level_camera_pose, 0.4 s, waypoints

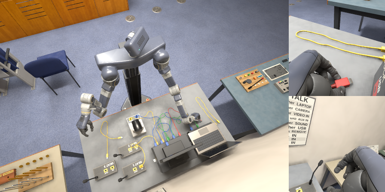R -373 1001 198, 16 88 -44, -44 -34 -83, 18, tips 15 24 124, 15 70 126, 6 44 74, -10 40 66, -21 39 59. L 562 1462 416, 56 79 -25, -40 0 -92, 4, tips 15 -33 124, 15 -60 125, 6 -44 68, -10 -40 60, -21 -39 54. Base. Camera 1477, 0 90 43, 100 0 0
R407750299516588456456466417018t500500500i500500500m500500500r500500500l500500500 L641865354556579475460500408004t500500500i500500500m500500500r500500500l500500500 B500500500

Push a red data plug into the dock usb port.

L641862354552579467447500415000t502479492i503520492m500500495r499498496l500499498
